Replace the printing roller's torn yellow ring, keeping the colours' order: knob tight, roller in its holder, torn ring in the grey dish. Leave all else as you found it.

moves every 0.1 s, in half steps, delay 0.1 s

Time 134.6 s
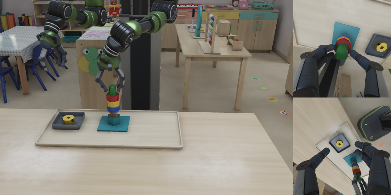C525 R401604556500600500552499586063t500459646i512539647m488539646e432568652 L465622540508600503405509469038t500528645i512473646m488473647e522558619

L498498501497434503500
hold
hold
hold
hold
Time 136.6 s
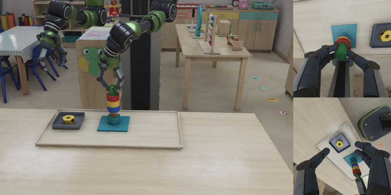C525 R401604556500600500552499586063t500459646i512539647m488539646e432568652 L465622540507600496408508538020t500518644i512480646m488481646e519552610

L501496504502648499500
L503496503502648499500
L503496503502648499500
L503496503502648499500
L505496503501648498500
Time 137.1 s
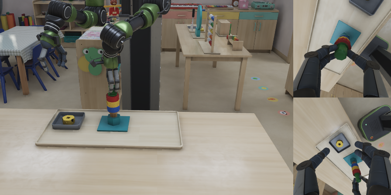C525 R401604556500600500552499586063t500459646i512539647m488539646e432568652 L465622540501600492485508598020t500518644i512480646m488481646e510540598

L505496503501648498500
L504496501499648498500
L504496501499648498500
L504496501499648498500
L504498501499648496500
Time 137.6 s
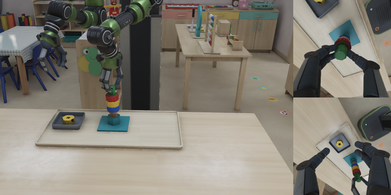C525 R401604556500600500552499586063t500459646i512539647m488539646e433568652 L465622540493600495576508565020t500518644i512480646m488481646e503535597

L504498501497648497500
L504498499497650497500
L504498499498648499500
L504496499497638497500
L502496499496622499500
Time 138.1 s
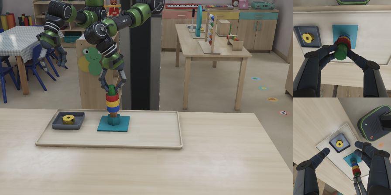C525 R401604556500600500552499586063t500459646i512539647m488539646e432568652 L465622540493600503595508470020t500518644i512480646m488481646e506546609

L502496499496600499500
L501496498496580499500
L502496499496552499500
Lt500472486i500527488m500526488
L501496502498512501500
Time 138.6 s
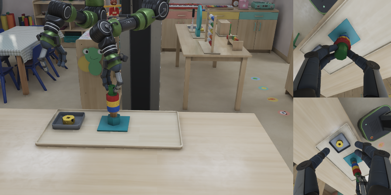C525 R401604556500600500552499586063t500459646i512539647m488539646e432568652 L465622540496600505568507427020t500518644i512480646m488481646e511552615

hold
hold
hold
L501496502500518500500
L501496502500534500500
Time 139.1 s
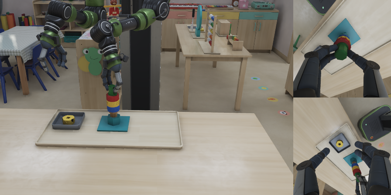C525 R401604556500600500552499586063t500459646i512539647m488539646e432568652 L465622539496600505566507425020t500519644i512481646m488482646e511552616

L500496500500548500500
L501496502498552501500
L501496502498540501500
hold
hold
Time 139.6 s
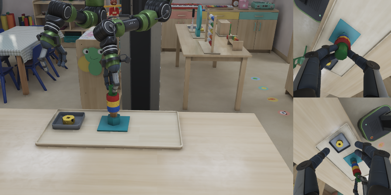C525 R401604556500600500552499586063t500459646i512539647m488539646e432568652 L465622539497600506544507410020t500519644i512481646m488482646e514555618

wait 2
L501496502t500477490i500521492m500519492
L501494502500504500500t500492497i500507498m500507498
L501492502t500501500i500499500m500499500
L501486502t500502500i500498500m500498500
L501460502t500502500i500497500m500496500
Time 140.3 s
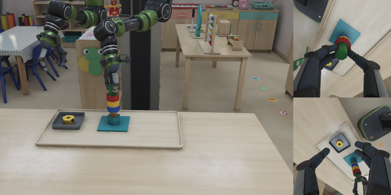C525 R401604556500600500552499586063t500459646i512539647m488539646e432568652 L465622539497600506542507410024t500521645i512479647m488481646e514555618

L508432506t500503500i500496500m500496500
L533420516498510501500t500513500i500488500m500487500
L564426528500520500500t500516500i500485500m500484500
L595446543500532500500
L613460550500538500500t500507501
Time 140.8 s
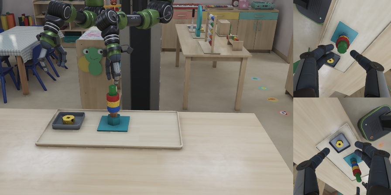C525 R401604556500600500552499586063t500459646i512539647m488539646e432568652 L470609541497600506536506407051t500535645i512466647m488467647e520559624

L624468553500542500500
L620472552500542500500
L587480538501530498500
hold
L517496508499506498500
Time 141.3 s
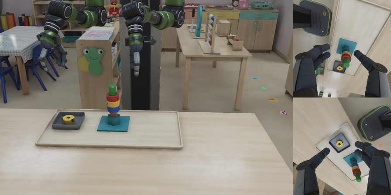C525 R401604556500600500552499586063t500459646i512539647m488539646e432568652 L492604551499600506511506401060t500539646i512462647m488463646e534566637

L503500503500502500500
hold
hold
hold
hold
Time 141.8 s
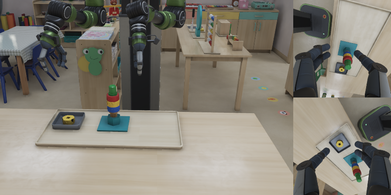C525 R401604556500600500552499586063t500459646i512539647m488539646e432568652 L493604551499600506509506401060t500539646i512462647m488463646e534566638

L502498501
hold
hold
hold
hold
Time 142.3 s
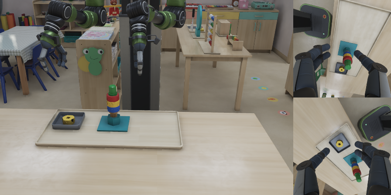C525 R401604556500600500552499586063t500459646i512539647m488539646e432568652 L493603551499600506509506401060t500539646i512462647m488463646e534566638

hold
hold
hold
hold
hold
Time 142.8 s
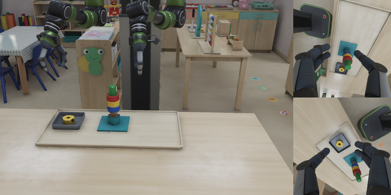C525 R401604556500600500552499586063t500459646i512539647m488539646e432568652 L493603551499600506509506401060t500539646i512462647m488463646e534566638

done
